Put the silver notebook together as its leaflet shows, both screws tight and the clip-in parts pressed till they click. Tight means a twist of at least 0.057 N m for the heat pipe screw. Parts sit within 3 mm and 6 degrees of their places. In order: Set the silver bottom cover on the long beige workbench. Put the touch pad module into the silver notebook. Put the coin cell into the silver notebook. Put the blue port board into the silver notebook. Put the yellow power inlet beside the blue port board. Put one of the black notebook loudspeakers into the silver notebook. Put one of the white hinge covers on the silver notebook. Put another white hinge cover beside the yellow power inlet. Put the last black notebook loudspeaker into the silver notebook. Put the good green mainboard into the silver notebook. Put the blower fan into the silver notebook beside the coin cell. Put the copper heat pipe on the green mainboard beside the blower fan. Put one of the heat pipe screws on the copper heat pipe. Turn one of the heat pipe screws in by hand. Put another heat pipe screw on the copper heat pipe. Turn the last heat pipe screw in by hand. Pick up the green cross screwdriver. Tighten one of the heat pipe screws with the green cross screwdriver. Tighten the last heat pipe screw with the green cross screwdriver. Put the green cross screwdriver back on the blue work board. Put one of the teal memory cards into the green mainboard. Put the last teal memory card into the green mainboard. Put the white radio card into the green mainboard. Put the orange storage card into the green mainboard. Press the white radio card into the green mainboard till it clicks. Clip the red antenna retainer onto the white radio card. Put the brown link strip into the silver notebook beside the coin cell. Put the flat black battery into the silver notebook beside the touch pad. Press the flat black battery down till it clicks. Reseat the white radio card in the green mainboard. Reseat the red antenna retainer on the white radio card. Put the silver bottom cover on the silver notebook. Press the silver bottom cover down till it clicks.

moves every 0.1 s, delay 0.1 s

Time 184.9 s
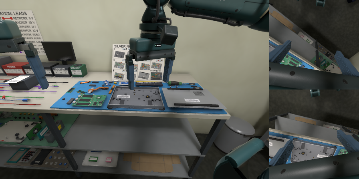C530 R514542323500600499408499461110e586503308 L437534299500600501408501460110e399493235 E476531

hold
R500497500 L500497500
R500491500e500491500 L500491500e500491500
R500482500e500482500 L500482500e500482500
R500477500e500478500 L500476500e500478500
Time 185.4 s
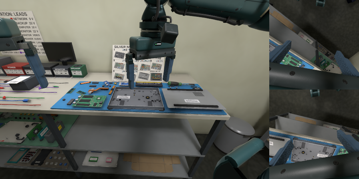C530 R514542323500600499408499461110e586502307 L437533299500600501408501460110e400493235 E476531

R500475500e499478500 L500475500e501478500
R500477500e500479500 L500478500e501479500
R500480500e500480500 L500480500e500480500
R500483500e501480500 L500483500e499481500
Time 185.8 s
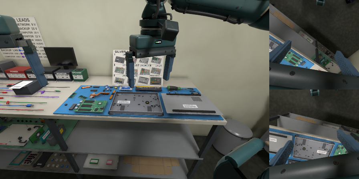C530 R514541323500600499408499460110e586502307 L437532299500600501408501460110e400492235 E476531

R500489500e501484501 L500489500e498484500
hold
hold
hold
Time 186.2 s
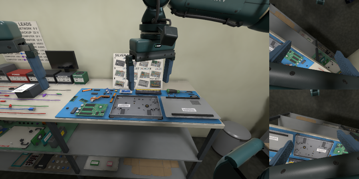C530 R514543323500600499408500461110e586503308 L437534299500600501408501460110e399493235 E476531

hold
hold
B502499500
B511497498
B523494496
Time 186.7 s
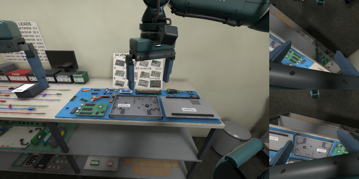C530 R514542323500600500408500461110e586503309 L437534299500600501408501460110e399493237 E476531

B535491495
B546489494
B553487493
B557485491
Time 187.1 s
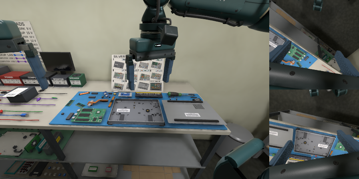C530 R514542323500600500408500461110e586503311 L437534299500600501408501460110e399493239 E476531

B559484491
B559485491
B556486492
B549487493
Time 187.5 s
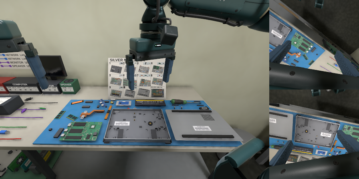C530 R514543323500600499408499461110e586503310 L437534299500600501408501460110e399493238 E476531

B540489494
B530492495
B518496497
hold
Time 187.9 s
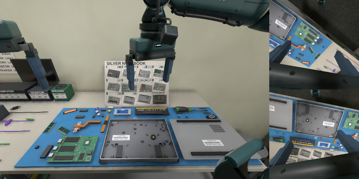C530 R514543323500600499408499461110e586503307 L437534299500600501408500460110e399493234 E476531

hold
hold
hold
hold
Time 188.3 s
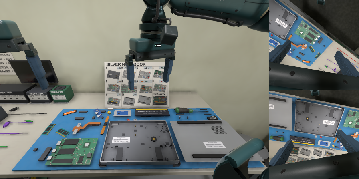C530 R514542323500600499408500461110e586503308 L437534299500600501408501460110e399493235 E476531

hold
hold
E504504
E523521
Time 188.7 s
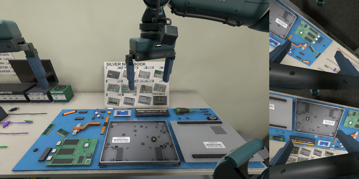C530 R515542323500600499408500461110e586503307 L438534299500600501408501460110e399493235 E476531

E552546
E577568
E584574
E568560
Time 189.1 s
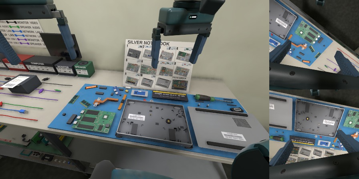C544 R540537318500600499401500487110e605497283 L459529315500600501401501486110e405487264 E492544

hold
hold
hold
hold
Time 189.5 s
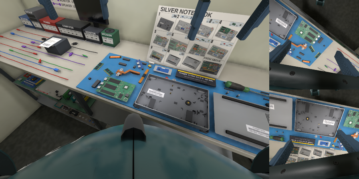C551 R552534313500600500400500500110e611495270 L472526321501600501400501500110e411485278 E500551

hold
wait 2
R510509495500508500460
R521519489500517500460
R531527484500524500460
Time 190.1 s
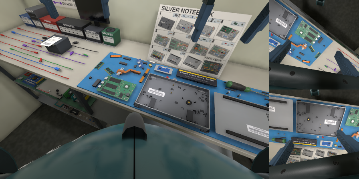C551 R556538310500600500401500513099e616497266 L472526321501600501400501500110e411485278 E500552

R536532480500528500460
R539535478500531500460e532533468
R541537478500533500460e531543467
R542537477500534500460e528555468
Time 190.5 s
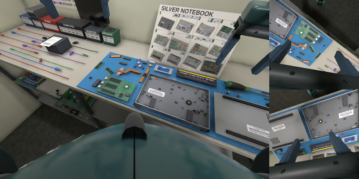C551 R573554301499600500418499557063e630513253 L472526321501600501400501500110e411485278 E500552

R543538477499535500460
R542538478499534500464
R542538478500534499500
R543538478500535499500e500557453
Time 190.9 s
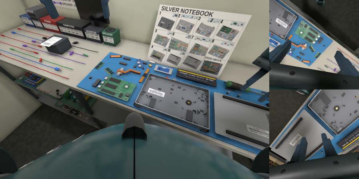C551 R592571291499600500457499590027e637541236 L472526321501600501400501500110e411485278 E500552

R542537477499534499500e495541447
R538534477499533499500e491523448
R531530477500531499500e488512452
R521528471500528499500e485502450
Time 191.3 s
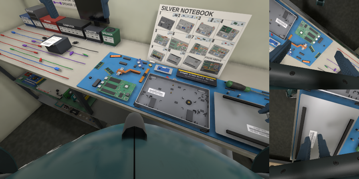C551 R606584282499600500501500600018e634553219 L472526321501600501400501500110e411485278 E500552

R514528466500525499500e482493447
R508522470500520499500e483490457
R504516477500515500500
R501509488500508500500
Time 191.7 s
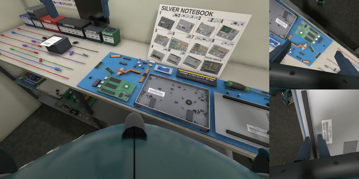C551 R612595269500600500536500593018e627551198 L472526321501600501400501500110e411485278 E500552

hold
hold
R500500500
R500501500
R501509501499501500500
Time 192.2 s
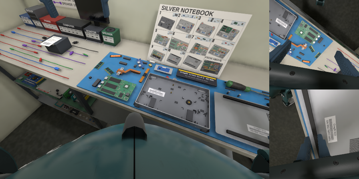C551 R612597267500600500540500592018e625551194 L472526321501600501400501500110e411485278 E500552

R502516502
R502516501
R501512500
R500508500
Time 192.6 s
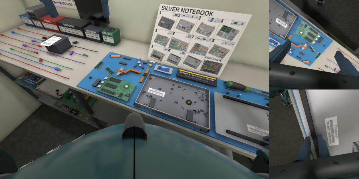C551 R613602268500600499541501591018e625550194 L472526321501600501400501500110e411485278 E500552

R500505500
R500502500
R500500500500500500482
hold
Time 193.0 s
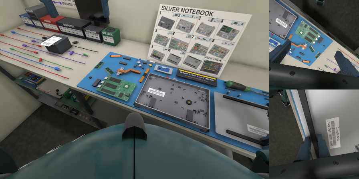C551 R613604268500600499541501591018e625550194 L472526321501600501400501500110e411485278 E500552

hold
hold
R500499500
R500493500e499505501
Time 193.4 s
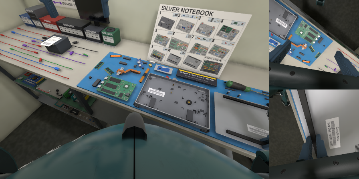C551 R613604268500600499541501591011e625550194 L472526321501600501400501500110e411485278 E500552

R501486501
R506480504
R514477507
R528483514499501500500
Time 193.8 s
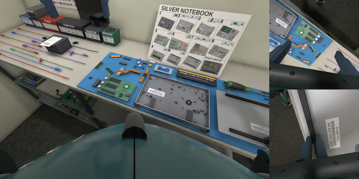C551 R614599268500600499540501591011e625551195 L472526321501600501400501500110e411485278 E500552

R539492522e511498520
R543498532
R540500540
R533500546500499499500
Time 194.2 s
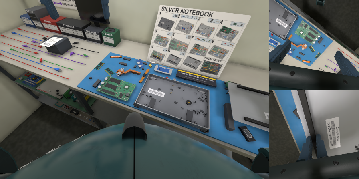C551 R629595278498600498541503591011e630550204 L472526321501600501400501500110e411485278 E500552

R527500551
R524500553
R523500554500500499500
R523500554
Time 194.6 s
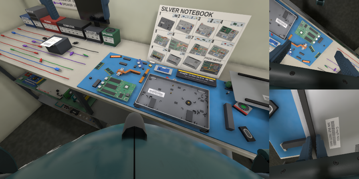C551 R642595299498600497541503591011e636543226 L472526321501600501400501500110e411485278 E500552

R523500554
R523500554
R523502552
R520510544500500498500
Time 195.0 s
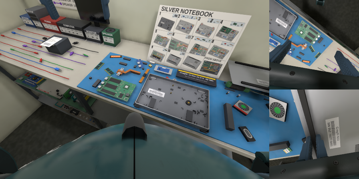C551 R653595325497600496541504591011e633537258 L472526321501600501400501500110e411485278 E500552

R515520534
R509525519
R504525506
R501521500
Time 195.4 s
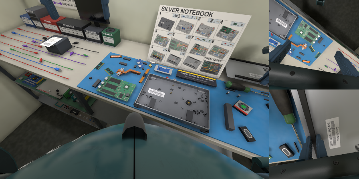C551 R658603337498600496541505591011e627539271 L472527321501600501400501500110e411485278 E500552

R500515500
R500509501
R500504500
R500503499
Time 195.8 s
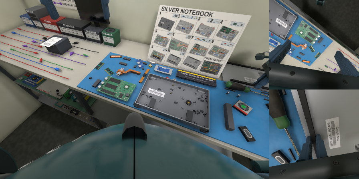C551 R658610337498600497541504591011e627542272 L472526321501600501400501500110e411485278 E500552

hold
R501502500
hold
hold
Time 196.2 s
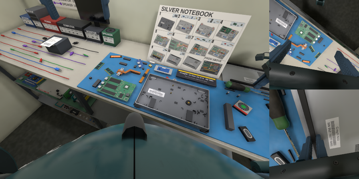C551 R658610337498600497541503591011e627543272 L472526321501600501400501500110e411485278 E500552

hold
R500500500500500500500
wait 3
R500501500500500500510
R500501500500500500506
hold
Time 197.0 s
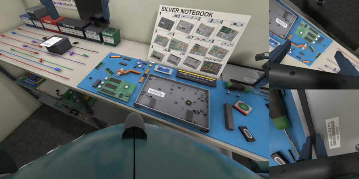C551 R658610337498600497541503591011e627543272 L472526321501600501400501500110e411485278 E500552

hold
hold
hold
R501498500 L500504503500500500497
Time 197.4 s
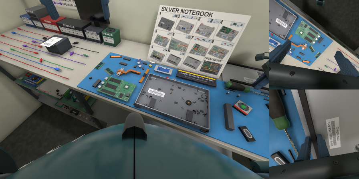C551 R658610337498600497541503591017e627543272 L472526321501600501400501500110e411485278 E500552

R501492500499500499500 L498515509500499500500
R499484499 L496526517
R496475499 L495536523500498500500
R488472497 L495542527500498500500e501515516
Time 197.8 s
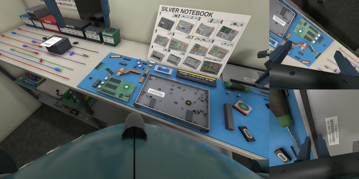C551 R657604337499600497541504591017e628540270 L471537328501600501400501498107e411489282 E500552

R471477493 L494546530500498500500e502516517
R456484489501500500500 L494548532500497500500e503519519
R449490486 L494548532501497500500e505521520
R445493485501500501500 L494549532501497500500e506523520
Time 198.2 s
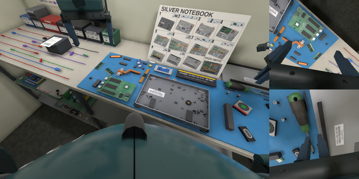C551 R641596333500600498541502591017e633537259 L468558342500600500400500494107e412497291 E500552

R444494485 L493550532e507525521
R444495485 L493550533500498500500e510526521
R444495486500500501500 L494548532501497500500
R446495486501500501500 L494547531501497500500
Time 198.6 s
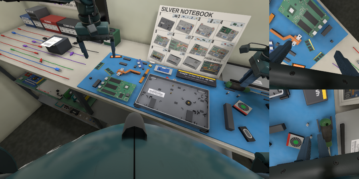C551 R620594327500600498541502591017e634537255 L466577354500600500400500491107e416506298 E500552

R451495487 L495543529501497500500
R459496489 L496536524
R467497491 L497529518501499500500
R477498493 L498519512
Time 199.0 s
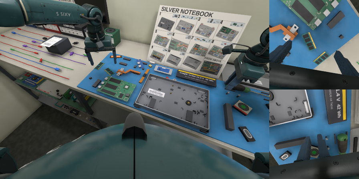C551 R599591321500600499541501591017e634537256 L463596366500600500401500487107e422521306 E500552

R489499497500500501500 L499509506
hold
R500501500
hold
